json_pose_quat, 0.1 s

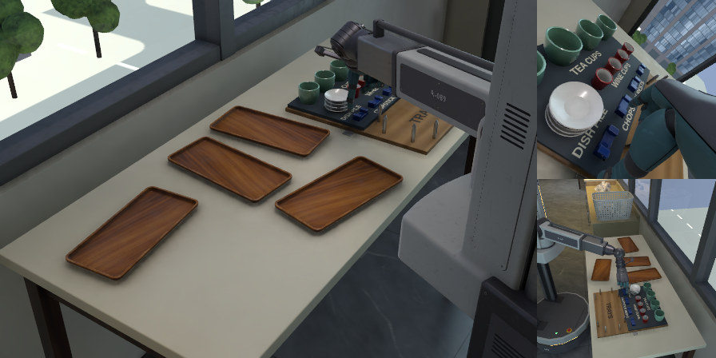R 714 -178 900, 0 0 -100, 41 -91 1, 65, tips 15 -9 122, 17 102 119, 5 39 92, -8 31 78, -18 32 70. Base. Camera -576 891 1755, 71 -43 -56, -53 -85 -2
{"arm": {"position": [0.714, -0.178, 0.900], "rotation": [0.003, 0.978, 0.207, 0.002], "gripper": 0.065, "thumb": [0.015, -0.009, 0.122], "index": [0.017, 0.102, 0.119], "middle": [0.005, 0.039, 0.092], "ring": [-0.008, 0.031, 0.078], "little": [-0.018, 0.032, 0.070]}, "base": [0.000, 0.000, 0.000]}

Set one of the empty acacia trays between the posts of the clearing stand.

{"arm": {"thumb": [0.015, -0.010, 0.122], "index": [0.016, 0.103, 0.119], "middle": [0.006, 0.036, 0.087], "ring": [-0.009, 0.031, 0.077], "little": [-0.018, 0.032, 0.071]}}
